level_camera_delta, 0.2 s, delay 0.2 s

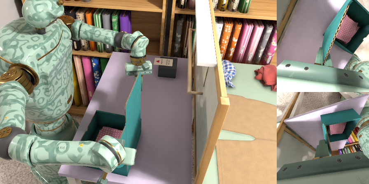R -53 697 473, 12 82 55, -98 0 20, 0. L 4 713 829, 3 96 -26, -99 -1 -14, 4. Base. Camera 944, 0 66 75, 100 0 0

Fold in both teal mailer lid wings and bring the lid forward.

R480500511500500500501 L479500493501464501501 B500500500
